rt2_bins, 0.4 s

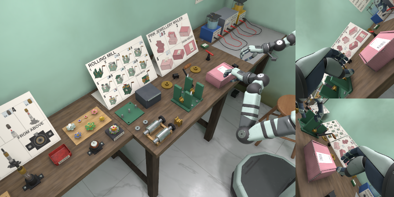R 570 -121 154, 38 33 -86, 66 56 50, 24, tips 12 21 104, 18 57 105, 3 58 105, -11 58 102. L 520 96 148, 50 -2 -87, -87 1 -50, 29, tips 13 -18 105, 18 -60 106, 3 -60 105, -11 -61 102. Base. Camera 75 1064 996, 54 -43 -72, -64 -77 -2

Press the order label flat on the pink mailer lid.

1 128 128 128 128 128 128 180 128 128 128 128 128 128 128 128 128 128 128 128 128 128 128 128 128 128 162 128 128 128 128 128 128 128 128 128 128 128 128 128 128 128
